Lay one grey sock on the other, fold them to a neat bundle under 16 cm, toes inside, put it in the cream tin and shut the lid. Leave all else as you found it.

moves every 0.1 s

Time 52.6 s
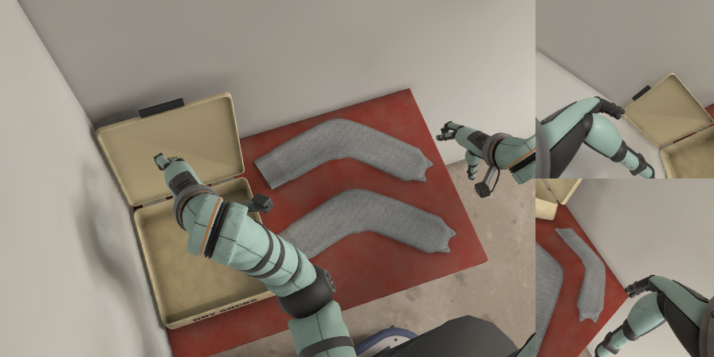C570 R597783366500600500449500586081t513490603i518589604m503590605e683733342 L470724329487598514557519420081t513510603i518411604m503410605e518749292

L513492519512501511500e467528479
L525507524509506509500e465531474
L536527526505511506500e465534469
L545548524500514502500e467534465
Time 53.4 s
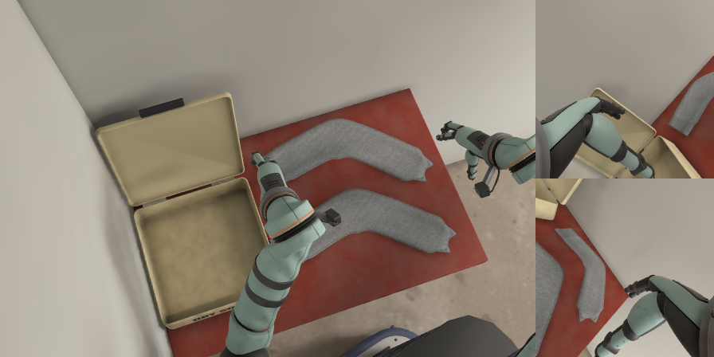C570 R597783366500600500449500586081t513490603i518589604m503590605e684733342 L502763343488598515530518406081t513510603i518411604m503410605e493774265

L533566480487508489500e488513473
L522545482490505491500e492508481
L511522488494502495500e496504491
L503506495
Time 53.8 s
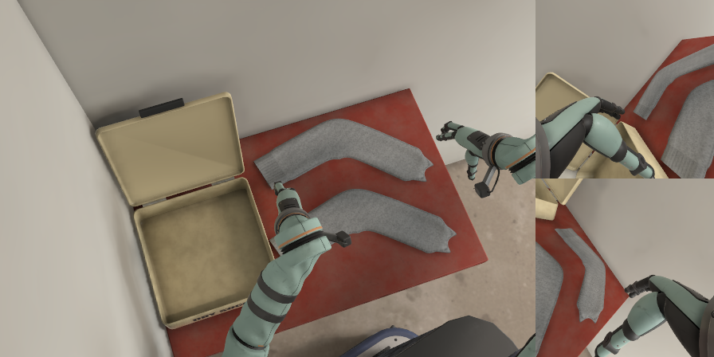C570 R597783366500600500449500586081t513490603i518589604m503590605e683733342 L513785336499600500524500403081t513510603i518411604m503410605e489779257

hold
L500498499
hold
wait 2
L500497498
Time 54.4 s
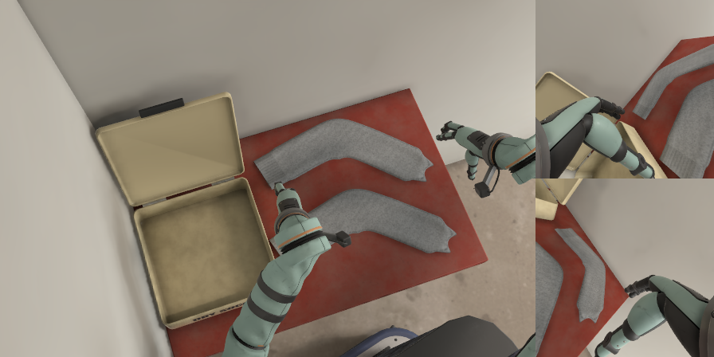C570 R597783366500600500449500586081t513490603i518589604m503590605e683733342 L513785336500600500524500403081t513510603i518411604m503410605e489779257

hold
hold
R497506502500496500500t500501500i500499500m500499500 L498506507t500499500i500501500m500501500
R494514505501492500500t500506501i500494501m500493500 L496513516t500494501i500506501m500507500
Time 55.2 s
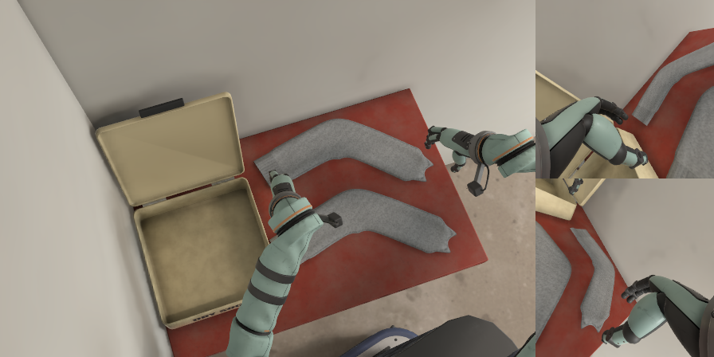C570 R592794370500600500435500576054t513506605i518572606m503574605e682740343 L511794347500600500526500403054t513494605i518428606m504426605e492779260

R493516505501491501500t500506500i500490500m500488500 L496515518502498500500t500489500i500511500m500512500
R492517506501491501500t500506500i500495500m500495500 L496516518t500494500i500505500m500505500
R492517506501491501500t500504500i500496500m500496500 L496516518501499501500t500496500i500505500m500505500
R493516506501492501500t500504500 L495515518501499501500t500501500i500501500m500501500
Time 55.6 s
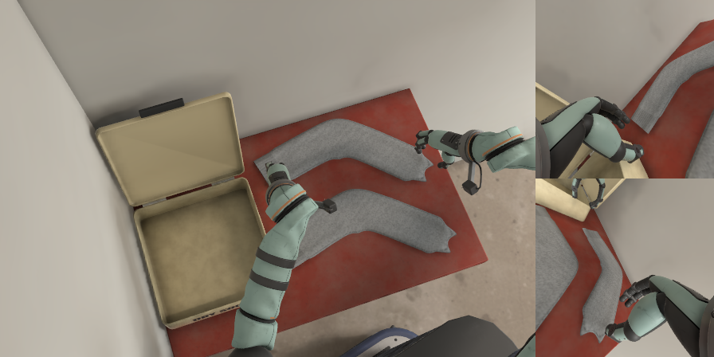C570 R589802373498600501425498566039t513513605i518564606m504565605e680746344 L509802356499600501528501404038t513486605i518436606m504435605e495779264

R493516506501492500500t500503499i500496499m500497499 L495515518501498500500t500491499i500508499m500504499
R492517505500491500500t501513498i500490498m500494499 L496515518t500499500i500501500m500502500
R493516505500491501500t500501500i500501500m500499500 L496515518501499500500t500492499i500505499m500503500
R494515505501492501500m500501501 L496515518502499500500t500502500i500497500m500500501
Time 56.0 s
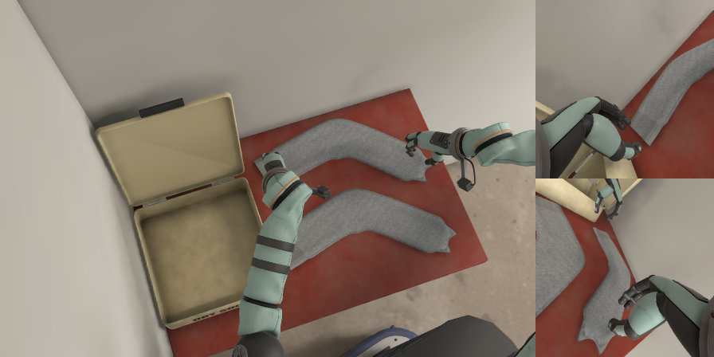C570 R586809376498600501418498557027t513521604i518558605m504561605e677751344 L507808364500600501529501404031t513482604i518440605m504438605e499777269

R493516504501492500500i500505501 L496515518502498500500m500499500
R493516504501492500500t500497500 L496516517m500499500
R495515503501494501500m500501500 L497516513501499500500
R497515501500497500500t500499500 L498517509
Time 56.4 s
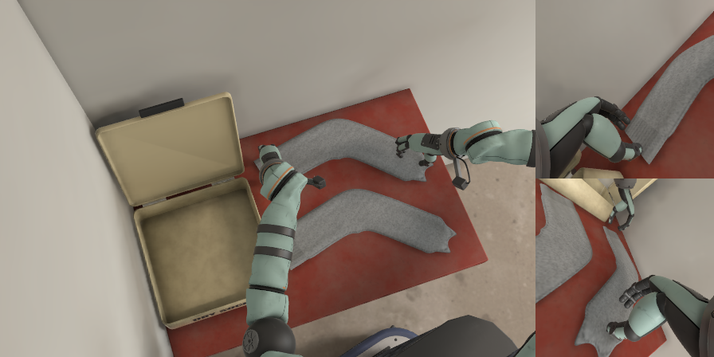C570 R583818378497600501412497547035t513515604i518563605m503563606e674755345 L505817372500600503531503405034t513484604i518437605m504437605e503774274

R497516500500498500500 L498518507
R498515501 L498517506501499501500
R499511500 L499512503
R500507499 L500507500
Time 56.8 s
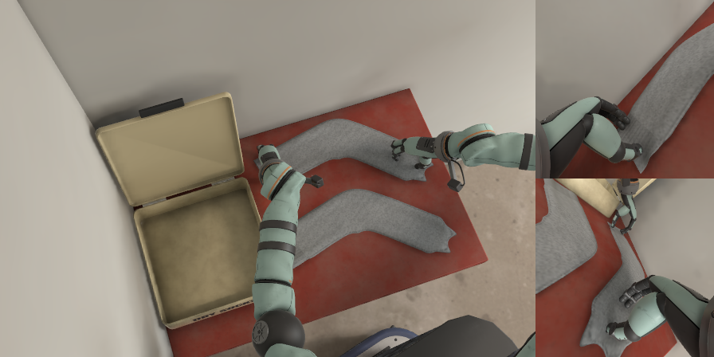C570 R583824379497600501411497546036t513515604i518563605m503564605e671759345 L505824375499600503532504405035t512485604i518437605m504437605e507773277

R500506498 L500506498
R499508499500499500500 L499508498
R499509500 L499508499
hold
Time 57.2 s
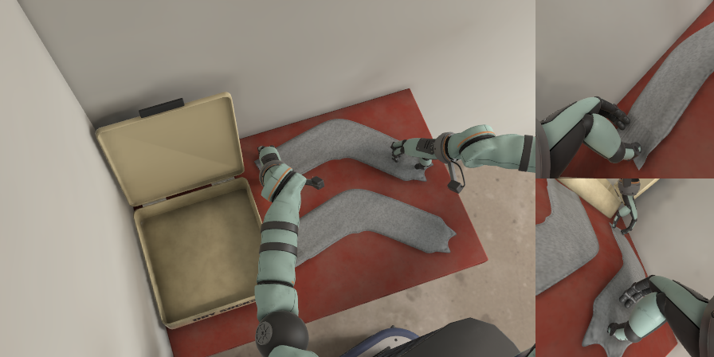C570 R583824379497600502411497545036t511515604i518563605m503564605e670760345 L505824374499600503532504405033t512482604i518437605m504437605e508772278

Rt502500501 Lt501502501
hold
Ri500499500m500499500 Li500501500m500501500
R500506500t502504501i500495500m500495500 L499506500t501497501i500505500m500505500
R500503500 L499503500
R499502501i500494500m500495500 L499502500i500505500m500505500
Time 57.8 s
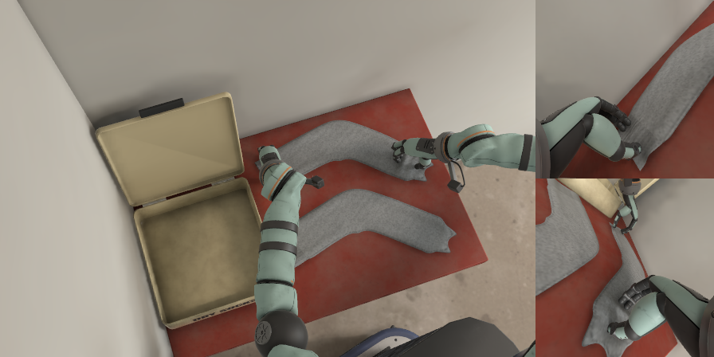C570 R583824379498600501411497545032t511516605i518560605m503560605e670759345 L505824374499600503532503405029t512482604i518441605m504441605e508773278

R498502502t501505500i500494500m500495500 Lt501495500i500505500m500505500
R497502501t501501500i500494500m500495500 L499502499i500505500m500505500
R497503501i500494500m500495500 Lt501494500i500505500m500505500
R497503501i500494500m500495500 Lt500494500i500505500m500505500
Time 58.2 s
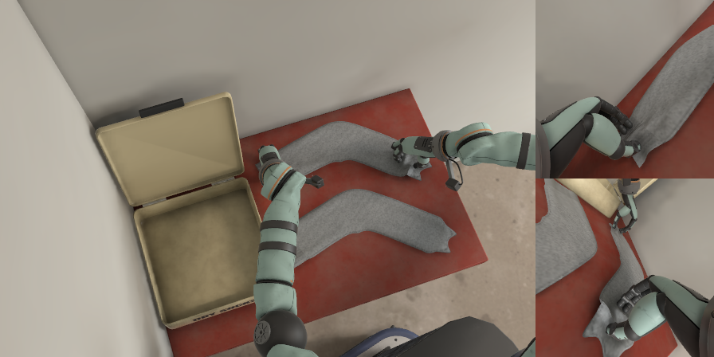C570 R582824380497600501411497545027t512513605i518552606m504554605e670760345 L505824375499600503532503405020t513479605i518447605m504447605e508773278

R497502501i500494500m500495500 Lt500494500i500505500m500505500
R497503501i500494500m500495500 Lt500494500i500505500m500505500
R497503501i500493500m500495500 Lt500494500i500505500m500505500
R497503500i500493500m500495500 Lt500493500i500506500m500505500
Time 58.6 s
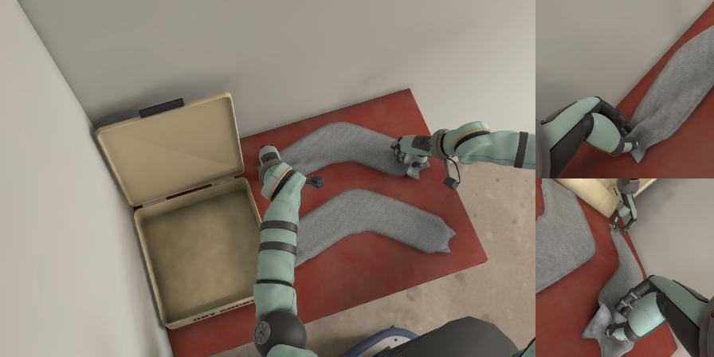C570 R580824380497600501411497545021t512512605i518545606m504548606e669760346 L505824375499600503532504405008t512474605i518453606m504453606e508773278

R497503500i500492498m500495500 Lt500493500i500506500m500506500
R497503501i500494498m500494500 Lt501493499i500506499m500506499
R496503501m500494500 Lt501492499i500506498m500506499
Rm500494500 Lt501495498i500503499m500501499
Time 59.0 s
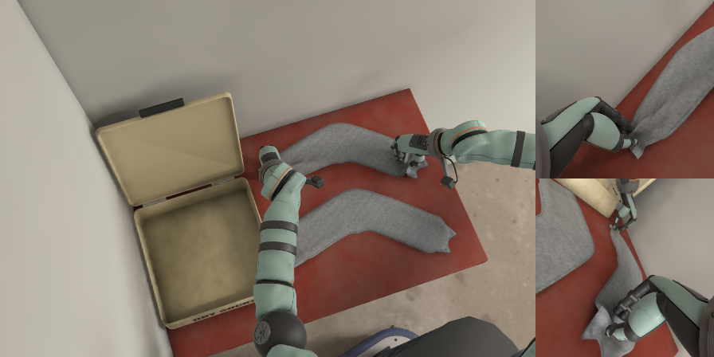C570 R579824381497600501411497545015t512512605i518539604m504541606e667760346 L505824375499600503532504405001t512471606i518457606m503458606e508773278

R498503500t501510499m500499499 Lt501490497i499506498m500503498
Rt501516498i499497499m500499498 Lt502485495i499509497m500504498
R499502500t502520497i499494498m500498498 Lt502483495i499510496m500505498
R499499500i499494497m500497499 L499499499
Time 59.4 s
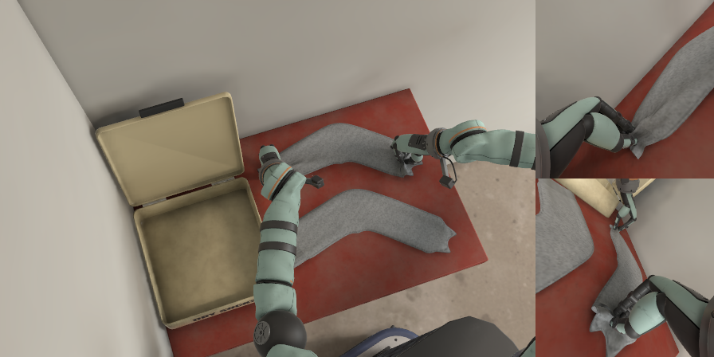C570 R579824381497600501411497545002t512523604i517536603m503539604e667761346 L505824375499600503532504405000t512471605i519458605m503458605e508773278

R499494499t501511497i499495497m500496499 L499495498
R500487495i499494497 L500488494t501483494m501505497
R500481489t501509498i500493497 L500481488
R500477485t502509498 L500477484
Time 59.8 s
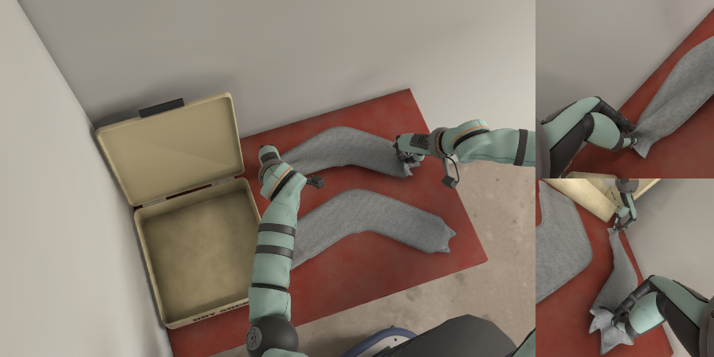C570 R579819379497600502411497545000t512526604i515538604m503537604e669758346 L505818372499600503532504405000t513470605i519457606m503458605e505775275

R500477484t502510498m501497499 L499478482i497511495
R500484489 L500484488e491500494
Rt502511497 L500493495
R499499499
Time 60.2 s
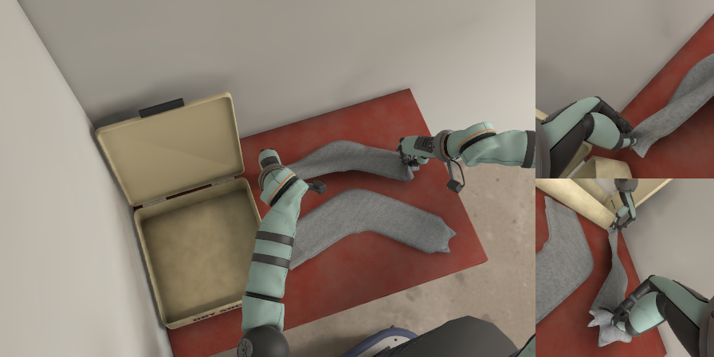C570 R579813375497600502411496545000t512526604i515538604m504537604e671755346 L505813368498600504532504405000t512470605i516457606m503458605e501776271

hold
hold
R500498498
hold
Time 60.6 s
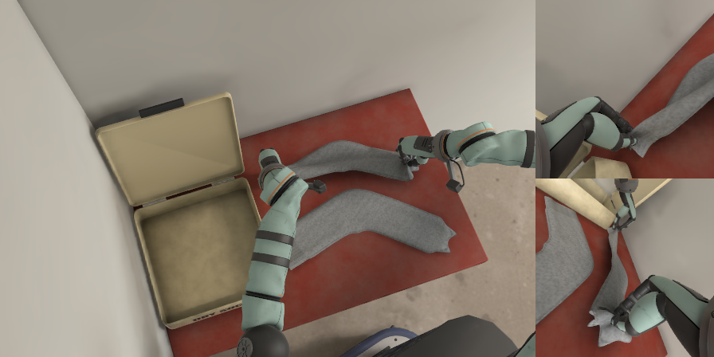C570 R579813375497600502411496545000t512526604i515538604m504537604e671755346 L505813368499600503532504405000t512470605i516457606m503458605e501776271

hold
hold
R505499481500499500500 L505499480500499499500
R510499464500498499500 L511500461499498499500
R512498458500497499500 L513499454499497500500
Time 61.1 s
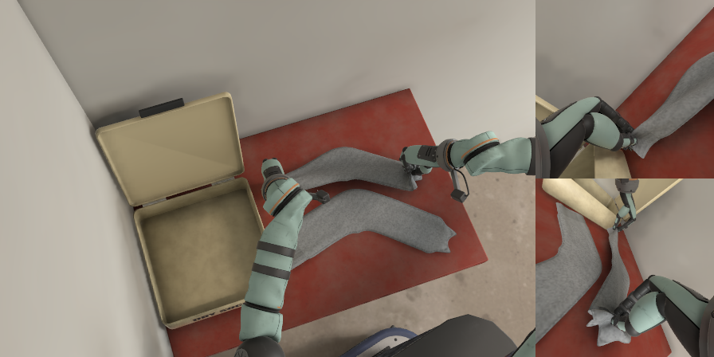C570 R581814368497600501410497544000t512526604i515538604m504537604e674755345 L507814360499600503534503406000t512470605i516457606m503458605e499781265

R512499457500497499500 L513499454499497500500
R512500459499497499500 L513500455499498499500
R510502461 L511501457499498499500e498517469
R507505467 L509505462499498500500e498513472
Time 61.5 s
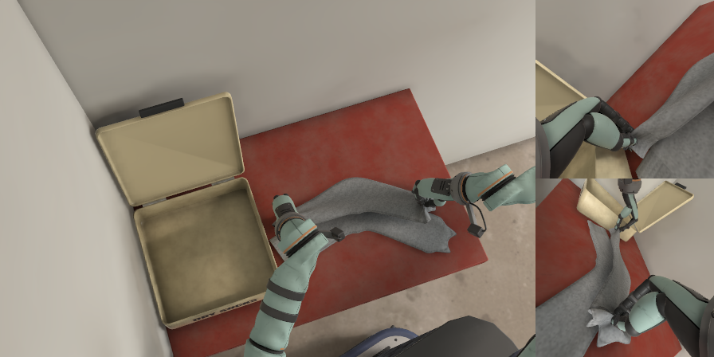C570 R586814350498600501409498540000t512526604i515538604m504536604e681756340 L513814341500600503537503407000t512470605i516457606m503458605e498790250

R504508474500499500500 L506508468
R502511481 L503511476
R501512486 L501512482
R500511491 L501513489
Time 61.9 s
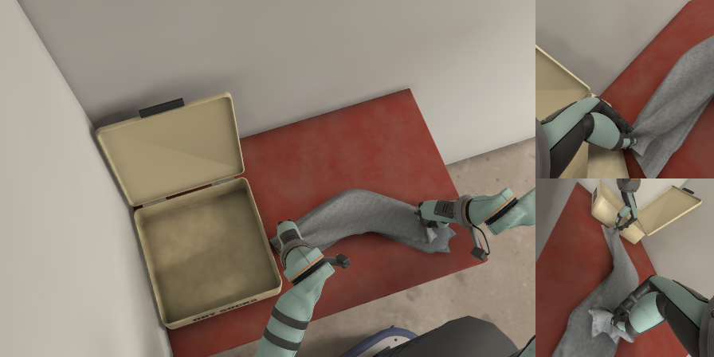C570 R587819341498600501408498539000t512526604i515538604m504536604e682761337 L514819330499600502538502408000t512470605i516457606m503458605e497795240

R500510494 L501512494
R500506497 L500507496499500500500
hold
hold
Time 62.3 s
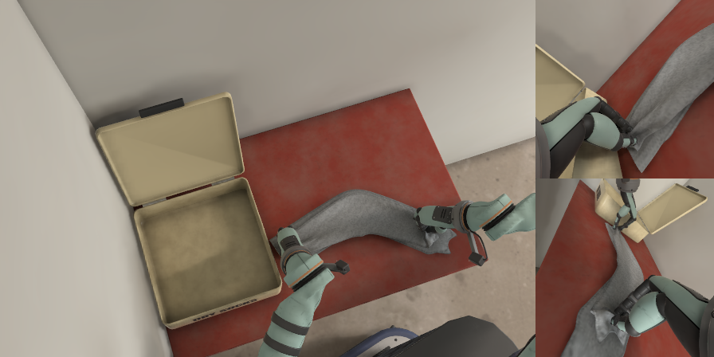C570 R587822340498600501408498539000t512526604i515538604m504536604e682764336 L515822329499600501538501408000t512470605i516457606m503458605e498795238

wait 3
R501499500
hold
R500499499
hold
hold
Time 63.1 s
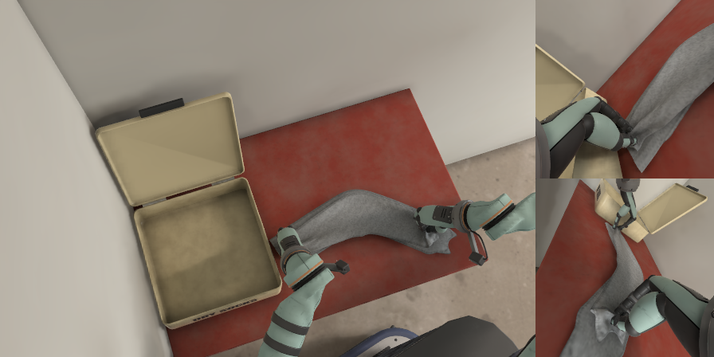C570 R587822340498600501408498540000t512526604i515538604m504536604e682764336 L515822329499600501538501408000t512470605i516457606m503458605e498795238

R500502499 L500502499i501511496m500505498
R500505499t501504499i501500500m499506501 L500504499t502492497i502504499m500498500
R502503498t501492500i502518503m499519502 Lt501507499i502488501m500486500
R504501497t500483501i502531502m499532502 L500501499t501517499i501479500m500477501
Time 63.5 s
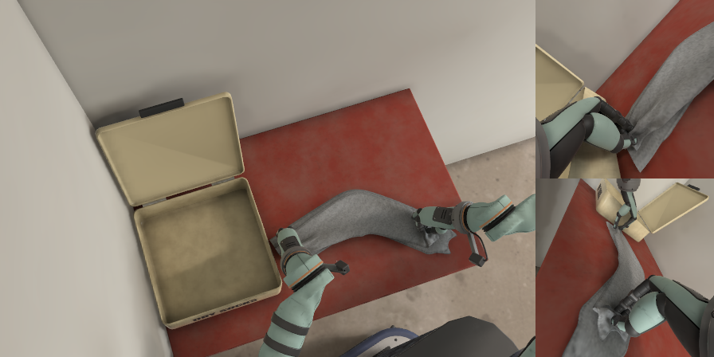C570 R588824340498600501408498539008t513524604i517544605m503546605e682764335 L515823328499600501538501408007t512471604i518453606m503451605e498795238

R503501498t500480501m500529501 Lt501519500i500478500m500480500
R503501499t500482500i501528498m501523499 Lt500518500i500479498m500482499
R503501499t501485500i501520497m501517498 Lt500511499i500485497m501487498
R503501498t501487499i501515497m501512498 Lt500502500i500490497m501491499
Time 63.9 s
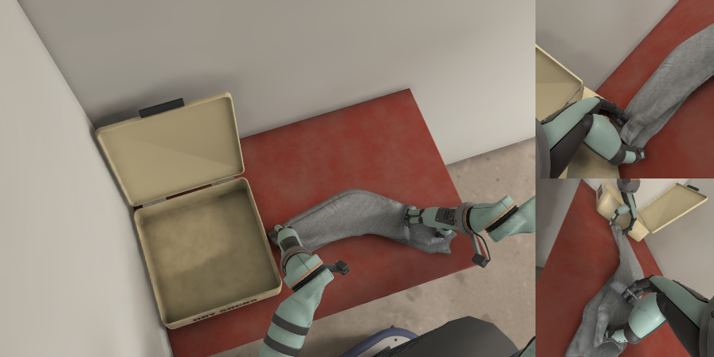C570 R589823339498600501408498540053t513509604i518576604m504575604e683764335 L515824329499600501538501408049t513491604i518429604m504429604e498795238

R503501497 Lt500498500
R504501497t500491499i500503499m500503500 Li500500501m500499500
R504501497t500502500i500493501m499499501 Li500505502m500501501
R504501498500500500500t500510500i499488502m499495501 Li500507502m499502501
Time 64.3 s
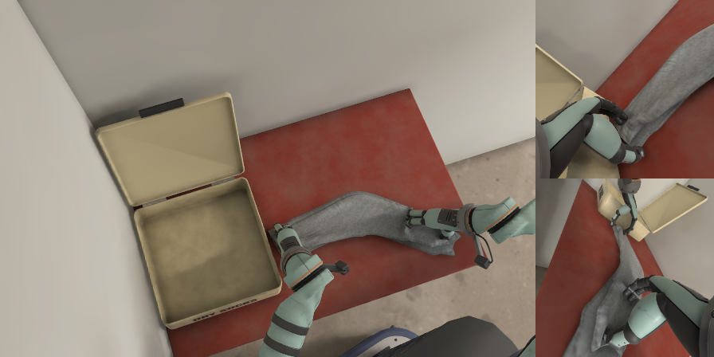C570 R590824339498600501408498540057t513507604i518577603m504578604e684763334 L515824329499600501538501408047t513488604i518429605m504428604e498796238

R504500498t501514500i499486502m499494501 Li500506501m499503501
R503501498t501513500i499489501m500494501 Li500504501m499503501
R503501498i500492500m500494500 Li500503500m500503500
R503501498t500505500m500495500 Lm500503500
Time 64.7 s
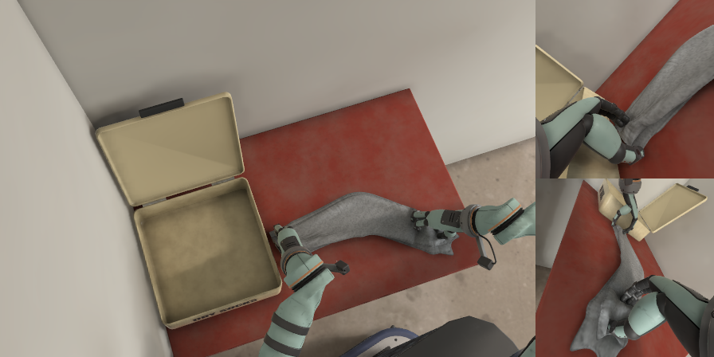C570 R592824338498600501408498540036t513519604i517564605m503571605e686762333 L515824329499600501538501408043t513488604i518434605m504432605e498795238

R502501498t500502500m500496500 Li500502500
R502500498m500497500 L499499499
R501495499t500499500 L500493499m500501500
R500489499m500498500 L500486499m499501501
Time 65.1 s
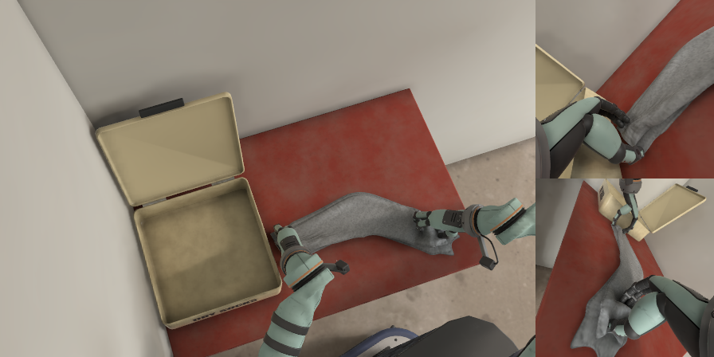C570 R592822338498600501408498540033t513520604i518563605m503568605e686761333 L515822329499600501538501408041t513488604i518435605m504434605e498795238

R499483500501500503500 L501477500i500499500
R498482500502500505500t499493501i500504501m500499501 L503470500m500499500
R499488499t499489501i500508501m500504501 L503466501m501500500
R500495499501500501500 L503469501i500499500
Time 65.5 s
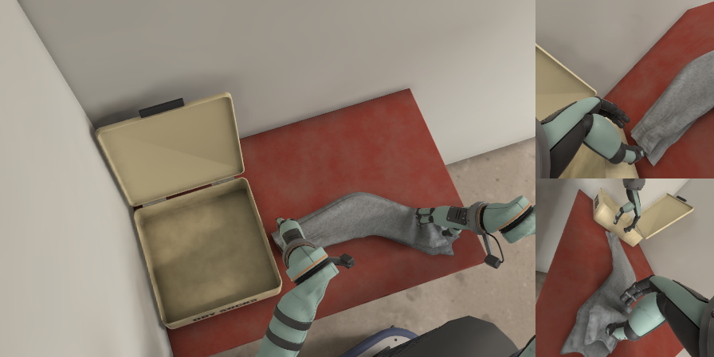C570 R592817338494600502408493539044t512512605i518568606m503569606e688758333 L516809329499600501538501408042t513488604i518434605m504433606e498794242

Rm500503500 L502480500e499495509
Le497497503
hold
hold
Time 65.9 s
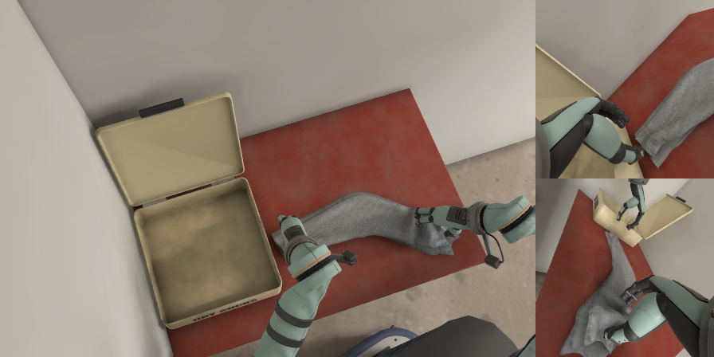C570 R592817338494600503408493539050t512508605i518570606m503570605e688758333 L516806329499600501538501408042t513488604i518434605m504434606e498793245

R504507498t500502500i500498500m500497500 L494477499t500502500i500497500m500497500
R507515497t500503500i500496500m500495500 L488456499t500505500i500495500m500495500
R506514497i500496500m500495500 L484450500501500500500
R503510498t500504500i500495500m500495500 L481451504502500501500
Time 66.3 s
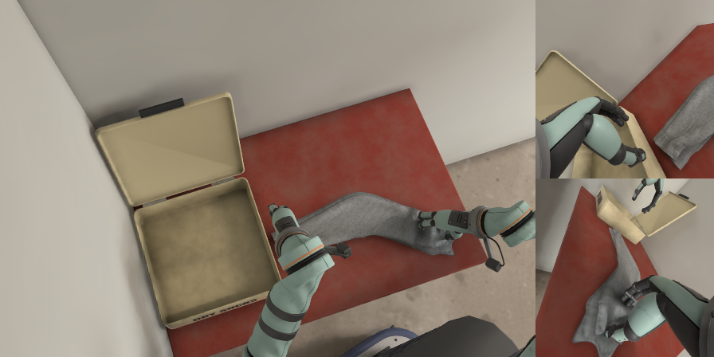C570 R594822338493600503408493539043t512511605i518566606m503566605e689760331 L510789330499600502538502408050t513492604i518429605m504429606e497789250

R500507499i500495500m500495500 L477454508504499502500
R498503500t500504500i500494500m500495500 L474457511507498503500
R497502500i500494500m500495500 L471460514508498504500
R497502501i500494500m500494500 L469462517508498504500
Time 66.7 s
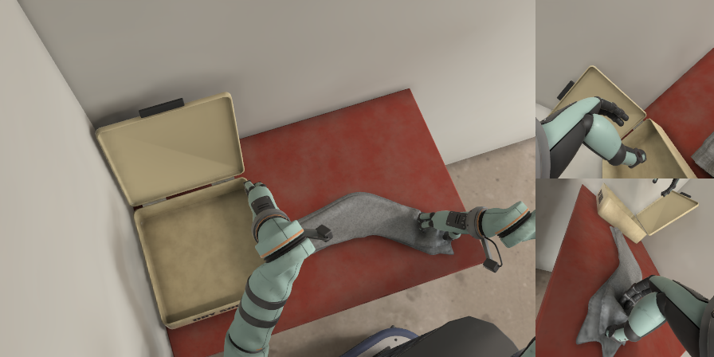C570 R593823338494600503408493539036t512511605i517560606m503560605e689762331 L498770336495599512540513409051t513493604i518429605m504429606e491780257

R497502501t501505500i500493500m500494500 L469464518508498504500
R497502501t501506500i500493500m500494500 L468464518508497505500
R497502501i500493500m500494500 L468464519509497505500
R497502500t501507500i500493500m500494500 L469464519509498504500
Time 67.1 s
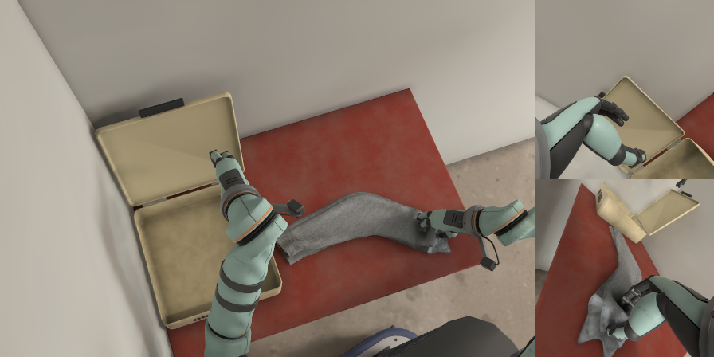C570 R592823339494600503408493539026t512514605i518553606m504553606e688762331 L484755345488596524542526413051t513493604i518429605m504429606e485770262

R497502500t501507499i500492499m500494499 L469464518509498504500
R498502501t501508499i500492499m500494499 L468465518509498504500
R498502501t500507500i500492499m500495500 L469465519508498504500
R498502500t500506500m500496500 L471467517508498504500
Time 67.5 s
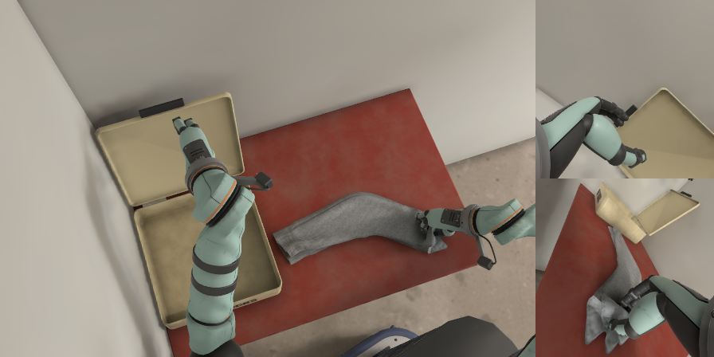C570 R590824339494600503408493539012t513521605i518544606m504546605e687763332 L470739354482592534543538418051t513493604i518429605m504429606e482759265

R498502500t500506500i500494499m500496501 L483479510
R498502500t500507500i500495499m500496501 L494492503
R497502500t500507500i500496499m500495501 L499499500501500501500
R497502501t500504500i500498500m500497500 L501500499
